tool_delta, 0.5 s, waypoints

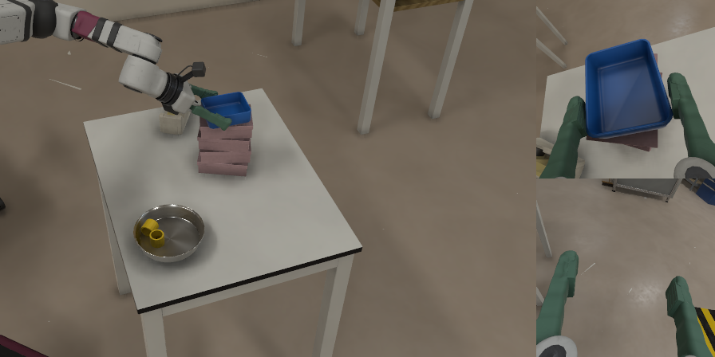R -403 936 361, 93 37 3, 4 -2 -100, 100. L -71 896 1163, 76 59 28, 34 0 -94, 90. Camera 1071, 3 69 72, 100 -5 0

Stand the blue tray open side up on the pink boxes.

R501500500 L499500501499499499510
